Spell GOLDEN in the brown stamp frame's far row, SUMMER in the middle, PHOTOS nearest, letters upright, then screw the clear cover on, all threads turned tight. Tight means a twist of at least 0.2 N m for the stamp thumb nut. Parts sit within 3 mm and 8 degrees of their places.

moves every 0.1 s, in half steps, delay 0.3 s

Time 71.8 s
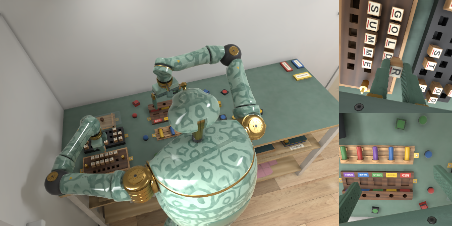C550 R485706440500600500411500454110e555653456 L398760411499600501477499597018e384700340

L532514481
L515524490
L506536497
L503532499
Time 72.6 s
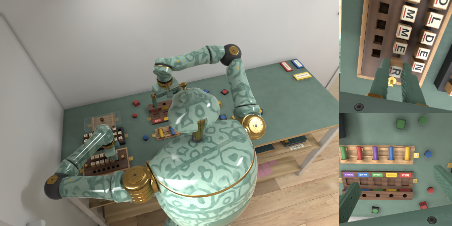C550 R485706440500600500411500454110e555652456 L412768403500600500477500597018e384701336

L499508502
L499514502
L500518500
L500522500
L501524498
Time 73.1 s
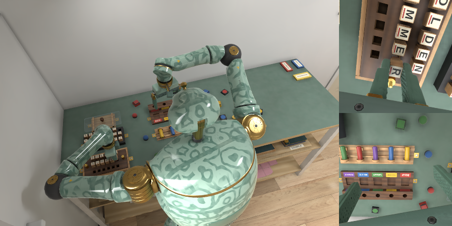C550 R485706440500600500411500454110e555652456 L411769403500600500477499597018e384702336

L501516498
hold
hold
L500500500500500500510
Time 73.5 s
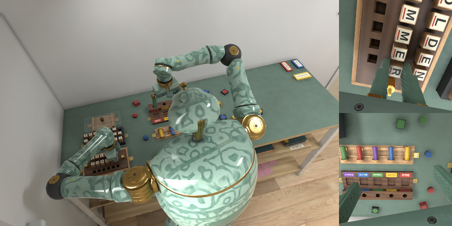C550 R485706440500600500411500454110e555652456 L411773403500600500477500597018e384704337

L500498500500500500508
hold
L500494500
L501476498
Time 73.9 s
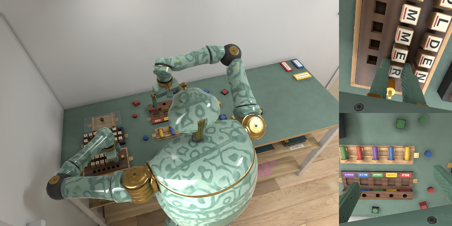C550 R485706440500600500411500454110e555652456 L412774403500600500477500597019e384704337

L497458501
L478462510
L453478522
L428492530
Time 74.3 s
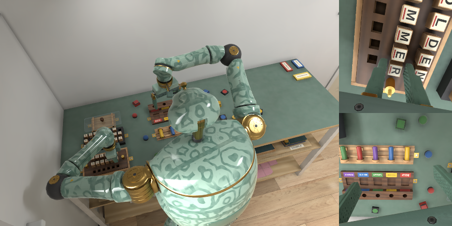C550 R485706440500600500411500454110e555652456 L411772403500600500477500597026e384703337

L412498537
L405498540
L405500540
L405500540501500503500
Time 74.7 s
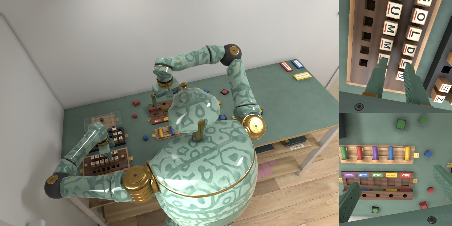C550 R485706440500600500411500454110e555652456 L402767407500600500477500597026e384701337

L405502540
L415502536
L430504529
L454506520
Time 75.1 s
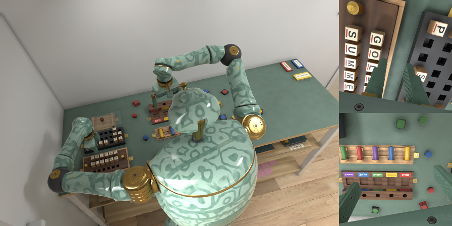C550 R485706440500600500411500454110e555652456 L382766416500600500477500597026e384702344

L475512511
L491528504
L497540501
L500530500
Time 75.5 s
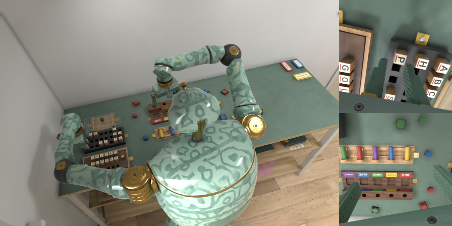C550 R485706440500600500411500454110e555652456 L367767423500600500477500597026e386704353

hold
hold
hold
L501498498500502500485
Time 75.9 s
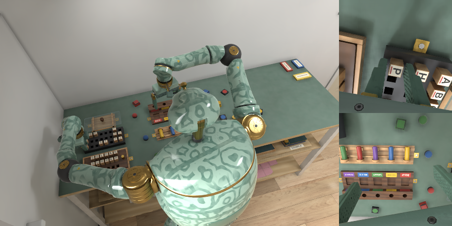C550 R485706440500600500411500454110e555652456 L366774424499600500477500597026e388707355

hold
hold
hold
L500496500
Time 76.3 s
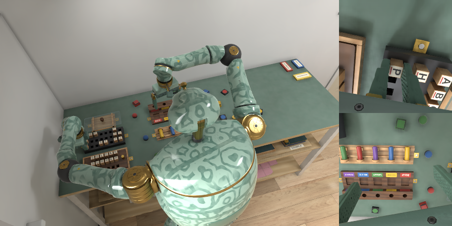C550 R485706440500600500411500454110e555652456 L366774424499600500478500598018e387707355

L500482500500498500504
L503466499e495478497
L502450497
L506444490
L515454469
L526470450
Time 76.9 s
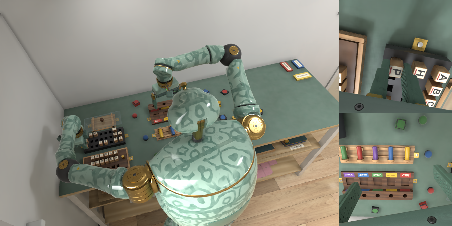C550 R485706440500600500411500454110e555652456 L366770424499600500477499597018e387705354

L535486426
L544496410
L549502402
L548502403
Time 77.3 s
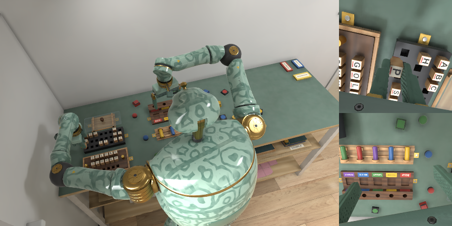C550 R485706440500600500411500454110e555652456 L368762419499600501477499597018e385700346

L542502414
L536502429
L525510452
L513518473
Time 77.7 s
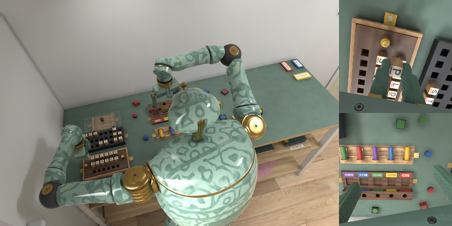C550 R485706439500600500411500454110e555652456 L378761398498600501477499597018e384698325

L505530487
L503536495
L500526500
hold
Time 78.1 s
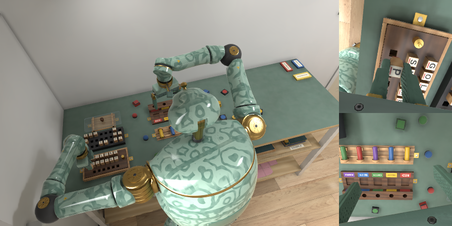C550 R485706439500600500411500454110e555652456 L383763387499600500477499597018e385697315

hold
hold
L503510499
L503520499
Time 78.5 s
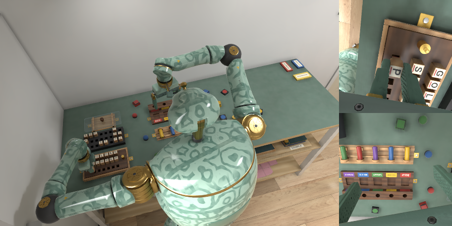C550 R485706440500600500411500454110e555652456 L384768387500600500477500597018e386698315

L500526500
L500524500
L501516498
hold
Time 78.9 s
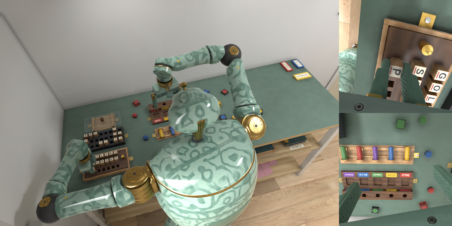C550 R485706440500600500411500454110e555652456 L384771387500600500477500597018e385699315

hold
L500498500500500500510
L500498500500500500508
hold
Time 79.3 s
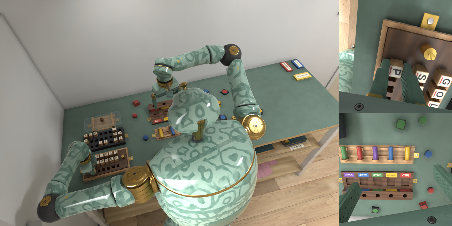C550 R485706440500600500411500454110e555652456 L384774387500600500477500597018e385700316

hold
L503496499
L503476499
L498458503
L489462524
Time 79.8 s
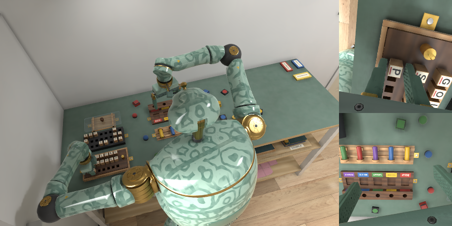C550 R485706440500600500411500454110e555652456 L384774387500600500477500597026e385700316

L479476548
L470492573e489506572
L461498588e491506589
L458498594
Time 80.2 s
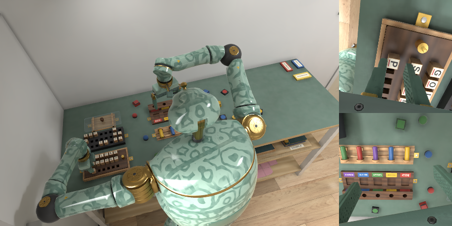C550 R485706439500600500411500454110e555652456 L383768389499600501477499597026e385699317

L458498594
L457498595
L458500594
L464500583
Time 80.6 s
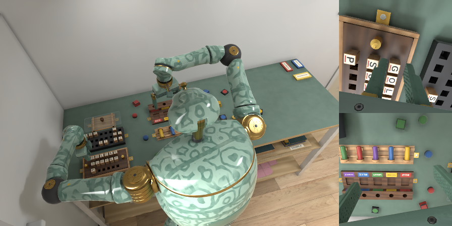C550 R485706440500600500411500454110e555653456 L375767406500600500477500597026e383700334

L470500568
L479506545
L487514523501502503500
L493530508
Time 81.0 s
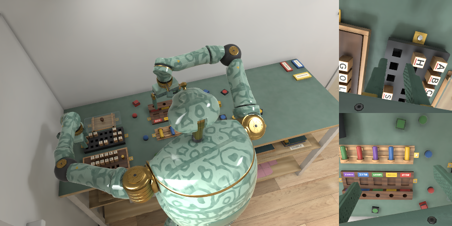C550 R485706440500600500411500454110e555653456 L367767426500600500477500597026e387703356

L498540503
L500528500
hold
hold
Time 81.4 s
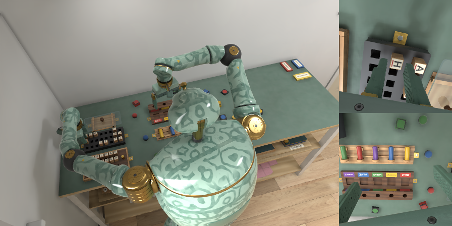C550 R485706440500600500411500454110e555653456 L364769432500600500478500598026e391705366

L499498497500500500485
hold
L500500500
hold
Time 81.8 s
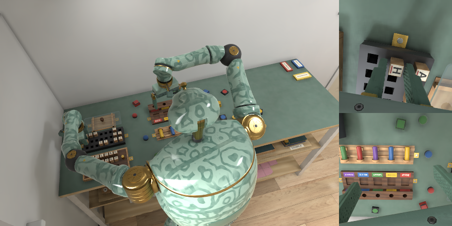C550 R485706440500600500411500454110e555653456 L364774433499600500478500598026e392707366

L500498500
L500484500
L503466499502500501504
L505448496
L506442490
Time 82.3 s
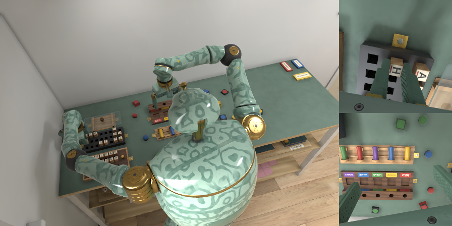C550 R485706440500600500411500454110e555653456 L364773432499600500478500598018e392707366

L518454473e481470461
L530472452498498499500
L542486430
L550494416
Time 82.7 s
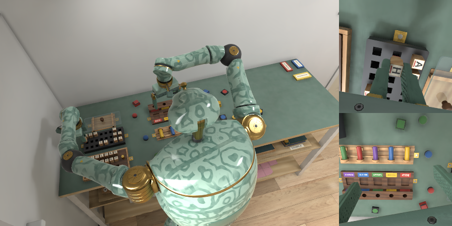C550 R485706440500600500411500454110e555653456 L364766432499600501478499598018e390703363

L554500409
L557500408
L558502406
L557502408
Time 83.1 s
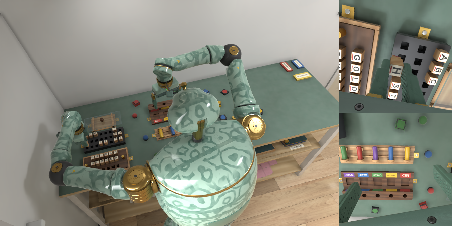C550 R485706440500600500411500454110e555653456 L372760418498600501477499597018e384699346

L549502418
L540502433
L529510454
L517518475
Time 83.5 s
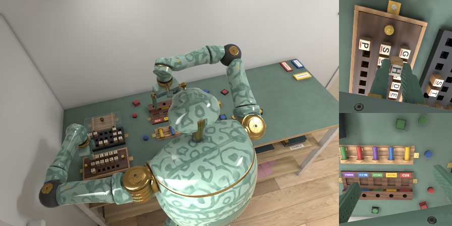C550 R485706440500600500411500454110e555653456 L384761399498600501477499597018e384698326

L506530490
L502536497
L500524500
L500508500
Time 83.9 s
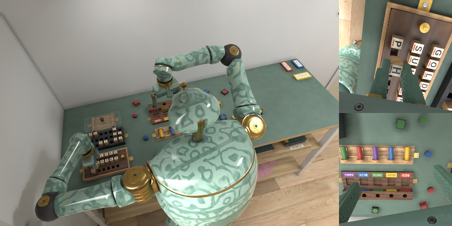C550 R485706439500600500411500454110e555653456 L390762389499600500477499597018e385697316

hold
hold
L498510499
L498522499500498500500
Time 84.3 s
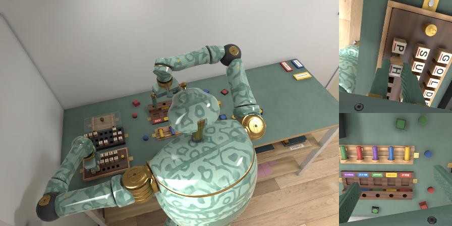C550 R485706440500600500411500454110e555653456 L390768388499600500477500597018e385698317

L501528498
L501526498
L500514500
L500504500
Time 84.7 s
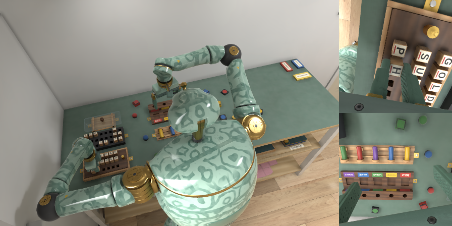C550 R485706440500600500411500454110e555653456 L390771388500600500477500597018e385699317

hold
hold
L501500498500500500510
L501500498500500500508
hold
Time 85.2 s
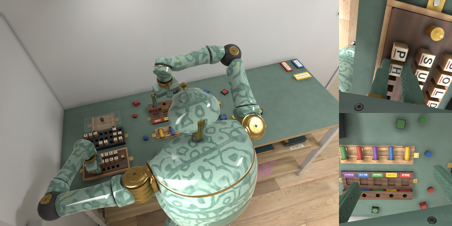C550 R485706440500600500411500454110e555653456 L390774388499600500476500597018e385700318

hold
L500486500
L500464500
L505458512
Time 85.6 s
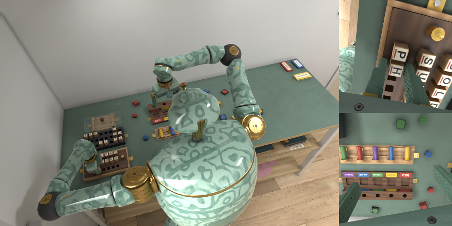C550 R485706440500600500411500454110e555653456 L390774388499600500476500597026e385700318

L511470534
L516484560e490500561
L521494581
L523498589
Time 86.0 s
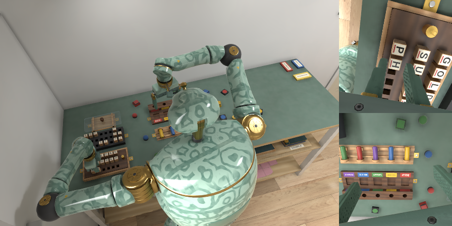C550 R485706440500600500411500454110e555653456 L390769388499600500476500597026e385699317

L526500591
L525500590502502501500
L524500592
L524500592
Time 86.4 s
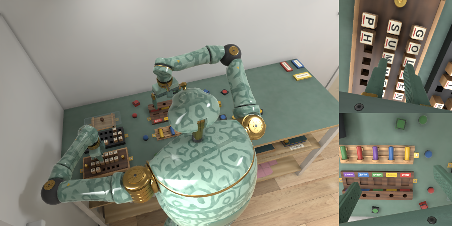C550 R485706440500600500411500454110e555653456 L394766402499600500477500597026e383700334

L526500591
L523500585
L520500574
L515502555
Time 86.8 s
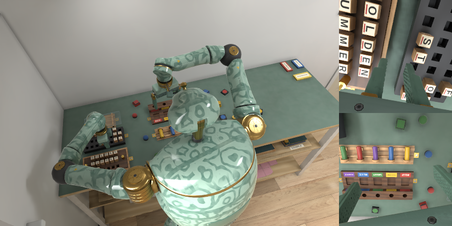C550 R485706440500600500411500454110e555653456 L399767424499600500477500597026e386702353

L509508533
L503520515
L500536504
L498536499
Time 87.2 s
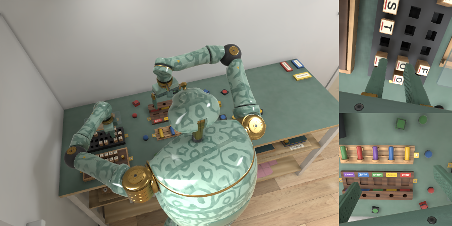C550 R485706440500600500411500454110e555653456 L404767440499600500477500597026e392703369

hold
hold
hold
L500500500500500500485
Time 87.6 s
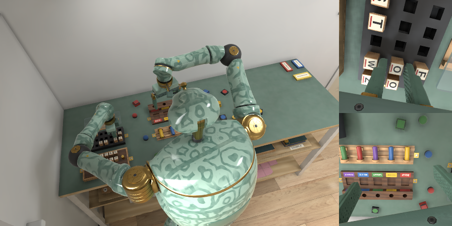C550 R485706440500600500411500454110e555653456 L404772442499600500477500597026e394707371

hold
hold
hold
L501490498
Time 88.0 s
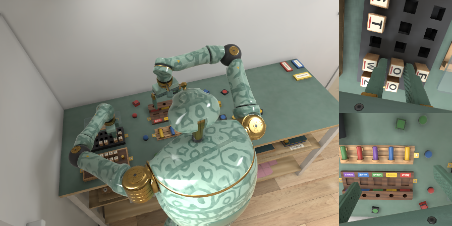C550 R485706440500600500411500454110e555653456 L404774442499600500477499597019e394707371

L501474498500500500504
L501456498
L501444494
L499448478
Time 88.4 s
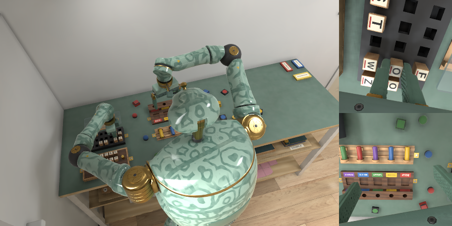C550 R485706440500600500411500454110e555653456 L404772442499600500477499597018e394707371

L494462455
L490478430
L486492407
L484498394
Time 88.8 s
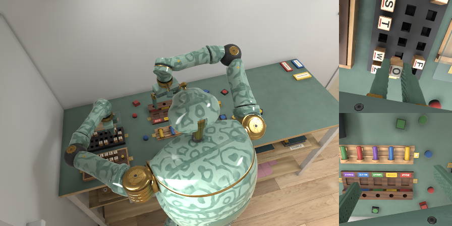C550 R485706440500600500411500454110e555653456 L404763440498600500477499597018e392702368

L485500390
L485500390
L485500390
L485500397
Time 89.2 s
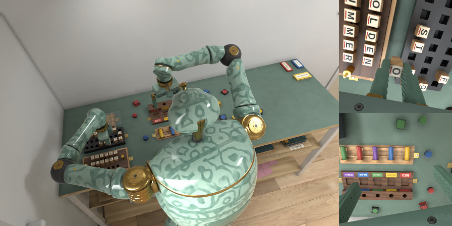C550 R485706440500600500411500454110e555653456 L401760422498600501477499597018e385700351

L488500408
L491506431498500499500
L494514458
L496524479
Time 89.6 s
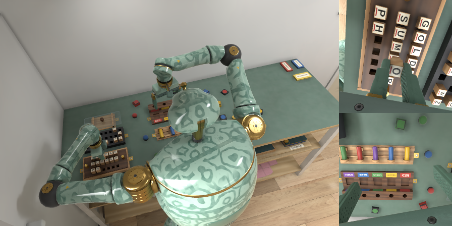C550 R485706439500600500411500454110e555653456 L397760397499600501477499597018e383698328

L498534492
L499532497
L500516500
hold
